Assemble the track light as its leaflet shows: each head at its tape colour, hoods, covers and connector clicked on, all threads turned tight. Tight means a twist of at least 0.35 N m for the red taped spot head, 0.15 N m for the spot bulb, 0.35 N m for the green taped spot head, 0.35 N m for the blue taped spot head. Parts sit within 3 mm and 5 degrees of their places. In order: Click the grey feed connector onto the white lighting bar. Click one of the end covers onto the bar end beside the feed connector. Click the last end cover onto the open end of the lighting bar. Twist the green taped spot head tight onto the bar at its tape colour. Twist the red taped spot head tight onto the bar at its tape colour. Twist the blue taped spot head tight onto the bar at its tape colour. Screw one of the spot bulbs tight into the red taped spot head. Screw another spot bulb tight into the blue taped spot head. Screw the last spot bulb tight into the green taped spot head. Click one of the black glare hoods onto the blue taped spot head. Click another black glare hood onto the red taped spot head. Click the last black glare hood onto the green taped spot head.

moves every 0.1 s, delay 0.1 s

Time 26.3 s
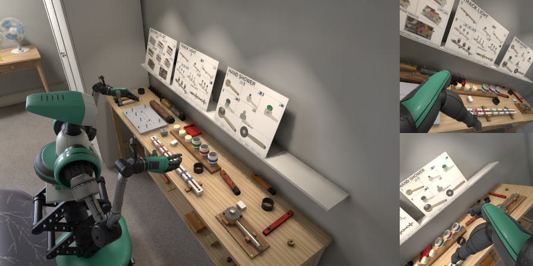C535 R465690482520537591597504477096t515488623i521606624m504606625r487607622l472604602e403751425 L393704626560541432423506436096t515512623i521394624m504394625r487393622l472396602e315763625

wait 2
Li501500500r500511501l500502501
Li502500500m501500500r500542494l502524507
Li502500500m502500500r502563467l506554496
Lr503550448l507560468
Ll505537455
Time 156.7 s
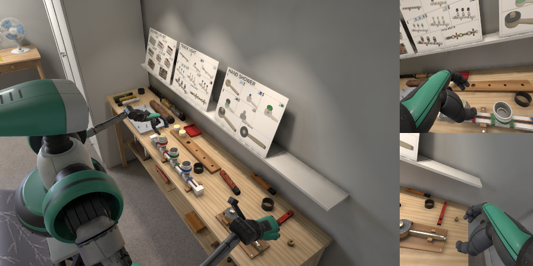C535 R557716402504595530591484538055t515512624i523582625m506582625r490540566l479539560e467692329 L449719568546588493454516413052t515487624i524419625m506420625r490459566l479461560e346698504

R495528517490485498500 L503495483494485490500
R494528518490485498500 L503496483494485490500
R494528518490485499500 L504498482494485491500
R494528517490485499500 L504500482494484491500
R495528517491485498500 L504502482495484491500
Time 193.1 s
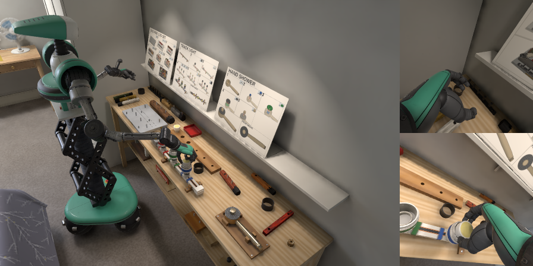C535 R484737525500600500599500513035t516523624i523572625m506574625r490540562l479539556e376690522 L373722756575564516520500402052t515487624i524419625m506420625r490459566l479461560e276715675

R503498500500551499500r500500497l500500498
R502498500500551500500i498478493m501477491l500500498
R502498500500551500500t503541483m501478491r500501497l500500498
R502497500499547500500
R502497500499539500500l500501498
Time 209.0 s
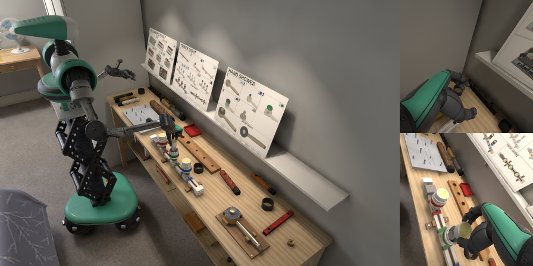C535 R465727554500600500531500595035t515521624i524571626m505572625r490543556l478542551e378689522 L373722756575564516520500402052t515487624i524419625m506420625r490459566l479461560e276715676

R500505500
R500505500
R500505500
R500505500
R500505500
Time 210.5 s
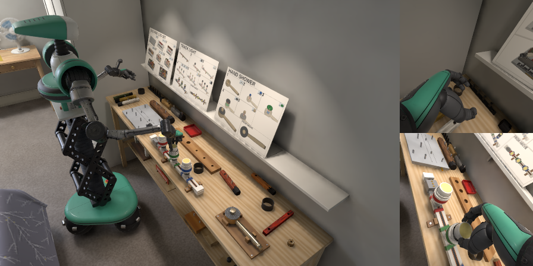C535 R465735554500600500531500595036t513521624i524570626m507573626r490543556l478542551e378691524 L373722756575564516520500402052t515487624i524419625m506420625r490459566l479461560e276715676

R499499500m499481493
hold
hold
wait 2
R500500500500502500500t506535488m499480493
R500499500500513500500
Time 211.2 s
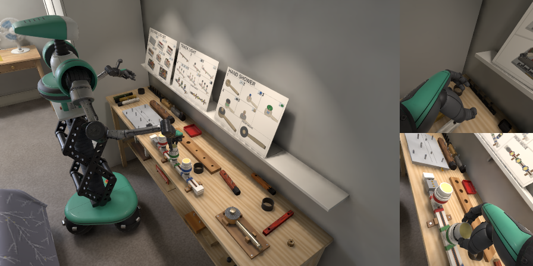C535 R465735554500600500532500595036t513521624i524570626m506572626r490543556l478542551e378691524 L373722756575564516520500402052t515487624i524419625m506420625r490459566l479461560e276715676

R499499500499526500500t507536488
R499499500499537500500
R500499500500544499500
R500499500500547499500
R499499500500548499500e478520516
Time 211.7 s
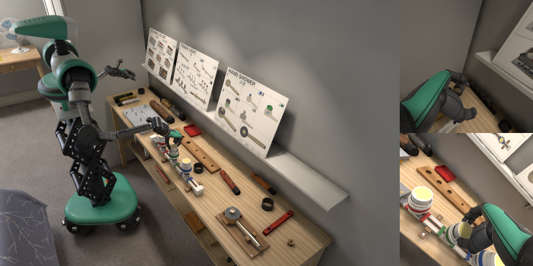C535 R465735555500600500585501553036t515521624i524571626m506572626r490543556l478542551e364698525 L373722756575564516520500402052t515487624i524419625m506420625r490459566l479461560e276715676

R500498500500548499500t505536487i497479493m500480492
R500498500500549499500
R500498501500549500500
R500498501499548500500t504537486i497478493m500479492
R500498501499548500500
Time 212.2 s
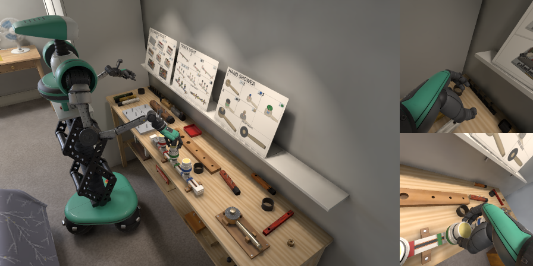C535 R466735554500600500594500467036t516521624i524571626m506572626r490543556l478542551e362709541 L373722756575564516520500402052t515487624i524419625m506420625r490459566l479461560e276716676

R500498501499548500500
R500497501499548500500
R500497501499547500500
R500497501499541500500e528496531
R500497501499533500500
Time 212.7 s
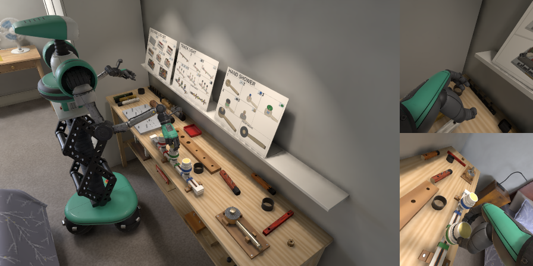C535 R466736554500600500537500407036t516521624i524571626m507572626r490543556l478542551e375711561 L373722756575564516520500402052t515487624i524419625m506420625r490459566l479461560e276716675

R500497502500519500500
R500497502500507500500
hold
hold
R499499501
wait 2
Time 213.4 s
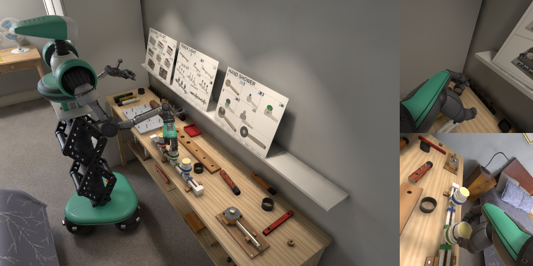C535 R466736554500600500521500402036t516521624i524571626m507572626r490543556l478542551e379710564 L373722756575564516520500402052t515487624i524419625m506420625r490459566l479461560e276716676

hold
R500499500
Rt503537486
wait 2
Rt502535488i497479494m499480493
R499498501500499500500t501518496i499490498m500490497
R499497502500496500500t501500500i500501500m501500500
R500497502500486500500t500499500m500501500
R500497502500474500500t500498500i500501500m500501500
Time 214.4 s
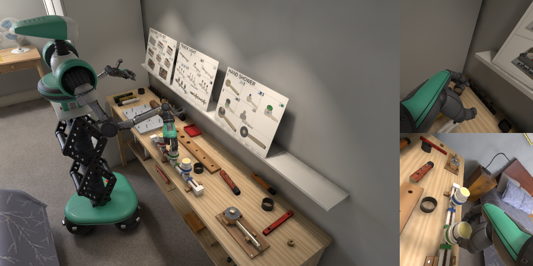C535 R466735554500600500526500403039t516520625i524573626m507574627r490543556l478542551e377711563 L373722756575564516520500402052t515487624i524419625m506420625r490459566l479461560e276716676

R499498501500463500500t499498500i500501500m500501500
R498499500500456500500t499497500i500502500m500502500
R499500500500453500500t499494500i499507500m500506499r500499502l500499501e472497460
R499500500500453500500t499496499i500506499r500498506l501498505
R499500499500453500500t500498500i500503499m500502499r500499504l500499504
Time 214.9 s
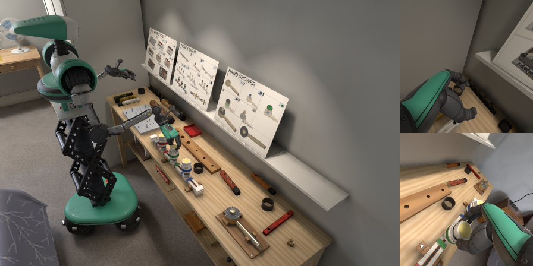C535 R466735555499600499585500447049t515515625i523578626m506579626r490542557l478541552e364710545 L373722756575564516520500402052t515487624i524419625m506420625r490459566l479461560e276715676

R499500499501453500500m500499500l501498504
R499500499501453500500t500501500i500499500m500498500r500498504l501498503
R499500498501453500500l501499503
R499500498501453500500
R500500498501453500500r500500502l500500501e516479479
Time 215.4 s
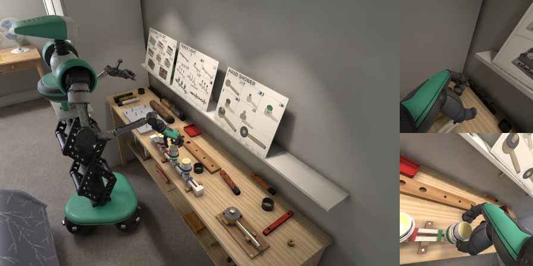C535 R465735555500600498595501533049t515515624i524579625m506579626r490539564l479538558e362699526 L373722756575564516520500402052t515487624i524419625m506420625r490459566l479461560e276715676

R500500498501452501500l500500501
R500500499501453501500r500501501
R500500499501460501500r500501501
R500500498501468501500
R500499499501482500500
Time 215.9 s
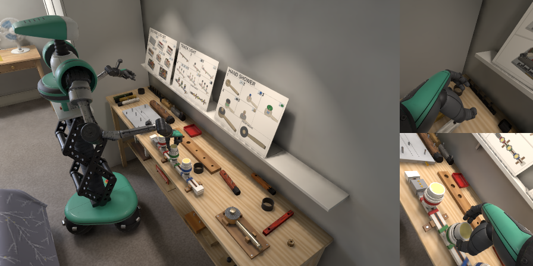C535 R465735554500600499541501591049t515515624i524579625m506579626r490540566l479539559e376690522 L373722756575564516520500402052t515487624i524419625m506420625r490459566l479461560e276716676

R500499499501494500500
hold
R500499500
hold
hold
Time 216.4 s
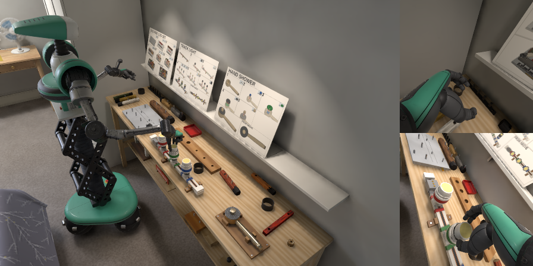C535 R465735554500600500531500595049t515515624i524579625m506579626r490540566l479539559e378689523 L373722756575564516520500402052t515487624i524419625m506420625r490459566l479461560e276716676

R500500500500501500500t500505500i500495500m500494499
R500500500500504500500t500510500i500490500
R499500500500515500500t500504500i500495500m500495500
R500499500500527500500t500499500i500495500m500501500
R500499500500537500500t501508499m500496499r500500499e472515502
R500499500499544499500t502525494i499489497m499488496r500500497l500501498
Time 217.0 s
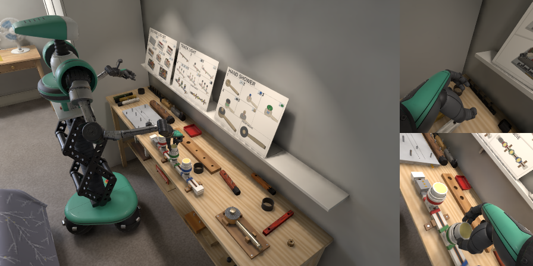C535 R465735554500600500557500582040t515519624i524572626m507576625r490540566l479539559e370694523 L373722756575564516520500402052t515487624i524419625m506420625r490459566l479461560e276715676

R501499500499547499500t504539486i497482494m499480493l501500497
R501499500500548499500t504540484i497479493m499478492r500500497l501501497
R501499500500548499500t504540483i497477493m499477491r500500497l501501498
R502498500500548499500m499477492r500500497l500500498
R502498499500548499500t504537485i497479494m500478492r500500497l500500498
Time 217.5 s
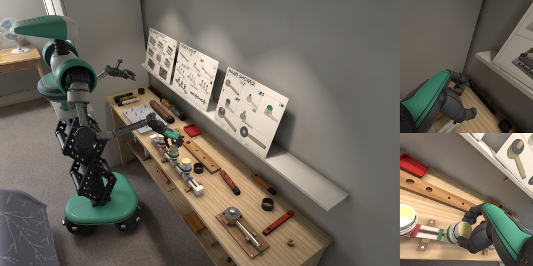C535 R465735555500600500600500509035t516523624i524572625m506574625r490540562l479540555e361704532 L373722756575564516520500402052t515487624i524419625m506420625r490459566l479461560e276715675

R501498499500548499500t503534487i497481495m500480493r500500497l500500498
R501498499499548500500t502531490i497483496m500483495l500501498
R501498499499548500500t501527491i498484496m500485495r500501498l500501498
R501498499499548500500t501524493i498486497m500486496
R500498499499546500500t501521494i498487497r499501498l500501499
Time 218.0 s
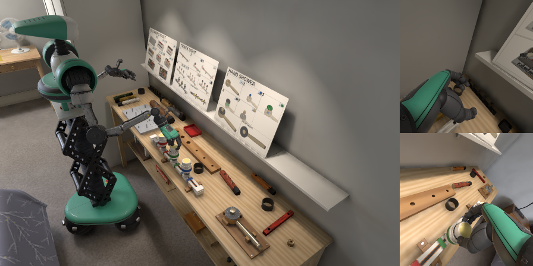C535 R466736555500600500569500427035t516523624i525572625m506574625r490541558l479541552e370711553 L373722756575564516520500402052t515487624i524419625m506420625r490459566l479461560e276715675

R500498499499540500500t501520495i498488497m499487496r499501499l500501499
R499498500499532500500t501519495i498489497m500488496
R498498500499518500500t501521494i498488497m500487496r500502499
R498498500500506500500t501524493i498487496m500486495
Rt501528492i497484496m499484495
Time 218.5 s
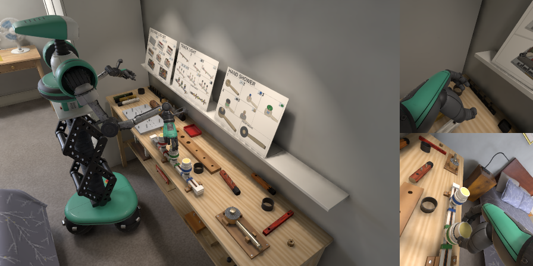C535 R466736554500600500519500402036t516522624i524572625m507574625r490543556l478542551e379709564 L373722756575564516520500402052t515487624i524419625m506420625r490459566l479461560e276715675

Rt502530490i497483495m499482494
R499499500500500500500t502531490
hold
hold
hold
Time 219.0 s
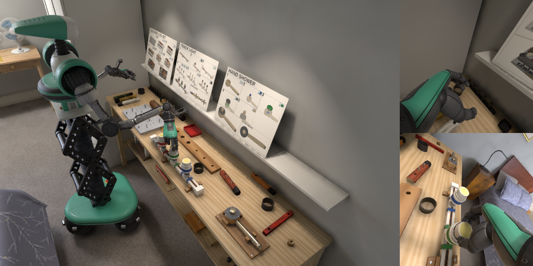C535 R466736554500600500518500402035t516522624i524571625m506574625r490543556l478542551e380709564 L373722756575564516520500402052t515487624i524419625m506420625r490459566l479461560e276715675

R498498501500498500500t501527492i498485496m500485495
R498498501499495500500t500512498i499494499m500493499
R498498501499484500500t500499500i500501500m500501500
R498498500500472500500t500499500i500501500
R498498500500462500500t500498500i500501500m500501500
R498499500500455500500t499498500i500501500m500502500
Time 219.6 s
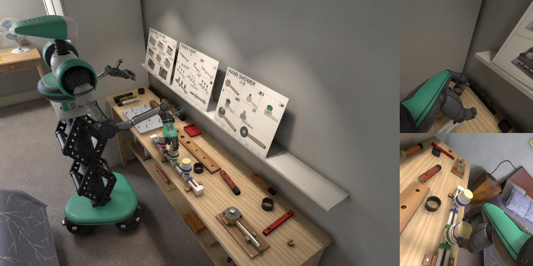C535 R466735554500600500544500410040t517520624i524574626m506576626r490543556l478542551e372711557 L373722756575564516520500402052t515487624i524419625m506420625r490459566l479461560e276715675

R499500500500451500500t499496500i500503500m500504500
R499500500500450500500t499495500i500505500m500505500r500500503l500499501e475491457
R499500500500450500500m500502500r500499504l501498505
R499500500501451500500i500502500m500499500r500498507l500499504
R499500500501451500500r500499504l501498504
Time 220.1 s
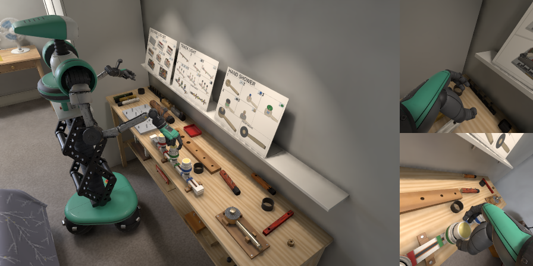C535 R465735555499600499598501478050t516515624i524579626m506580626r490542559l478540554e361706536 L373722756575564516520500402052t515487624i524419625m506420625r490459566l479461560e276715675

R498499500501451500500r500500503l501498503
R498499500501451499500r500500502l501499503
R499500499501451499500r500500502e515479480
R500500499501451500500
R500499500501452500500r500499501l500500501
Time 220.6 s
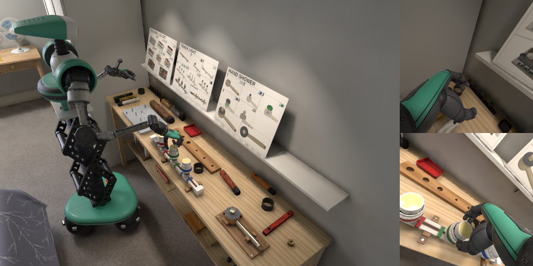C535 R465736554499600498578502563050t515515624i524579626m506579626r490541564l479539558e367694522 L373722756575564516520500402052t515487624i524419625m506420625r490459566l479461560e276715675

R500499500501457500500r500499501
R500499500501466500500
R500499500501481500500l500501501
R500499500501493500500
hold
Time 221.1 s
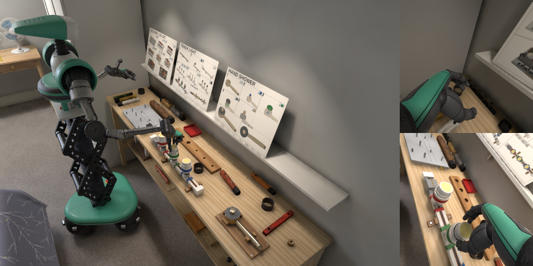C535 R465735554500600499530501595049t515515624i524579626m506579626r490541566l479539560e378688522 L373722756575564516520500402052t515487624i524419625m506420625r490459566l479461560e276715675

hold
R500500500500502500500t500503500i500497500m500496500
R500500501500505500500t500508500i500491500m500494500
R500500501500515500500t500505500i500494500m500494500
R500499500500526499500t499504500i500494500m500494500
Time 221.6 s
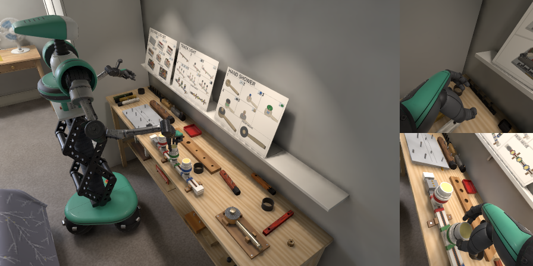C535 R465735554500600499536501593040t515519625i524573626m506575626r490541566l479539560e376689522 L373722756575564516520500402052t515487624i524419625m506420625r490459566l479461560e276715675

R500499500500537499500t500508499i499496499m500495498l500500499
R500499500500545499500t502524494i498488497m500488495r500500498l500500498e470517504
R500499500500548499500t505538486i497481494m499480492r500500497l501500497
R501498500500548499500t505539485i497480494m499479492r500500497
R501498500500548499500t505539485i497478493m500477491r500500497l501501497
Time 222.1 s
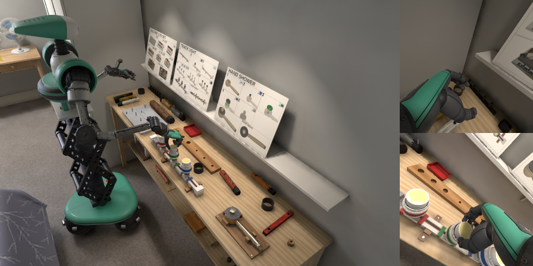C535 R465736555500600500590500543035t515522624i524571625m505574626r490541563l479539557e362698525 L373722756575564516520500402052t515487624i524419625m506420625r490459566l479461560e276715675

R501498500500549499500t504537486i498479494r500500497
R501497500500549500500t503534488i498480495m500479493r500500497l500500498
R501497500499549500500t502529490i498483496m499482494r500500497l500500498
R501497500499548500500t502525493i497486497m499484495l500500498
R500497500499548499500t501521495i498488497m500487496r500501497l500501498
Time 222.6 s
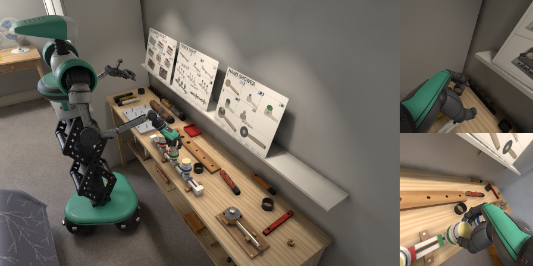C535 R466736555500600500590500455035t516522624i525571626m506574626r490540559l479540554e365709543 L373722756575564516520500402052t515487624i524419625m506420625r490459566l479461560e276715675

R500498500499548500500t501517496i498490498m500489497l500501498
R500498500499547500500t501515497i498491498m500490497
R500497500499541500500t501514497r499501499l500501499
R499497501499533500500t501517496i498490497m500488496e524494523
R499497501500519500500t501521495i499488497m500487496r500502499
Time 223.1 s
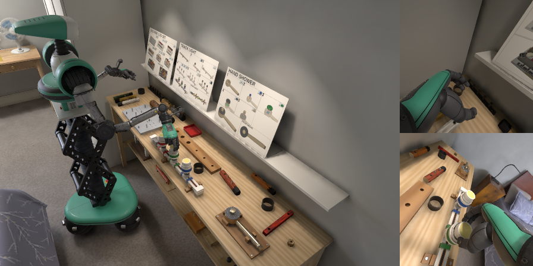C535 R466736554501600500527500404037t516521624i524572626m506574626r490542556l478542551e378709561 L373722756575564516520500402052t515487624i524419625m506420625r490459566l479461560e276715675

R499497501500506501500t501523494i498487497m500485495
Rt502526492i498485496m499484494r500501500
hold
R499499501500500500500
Rt502525493
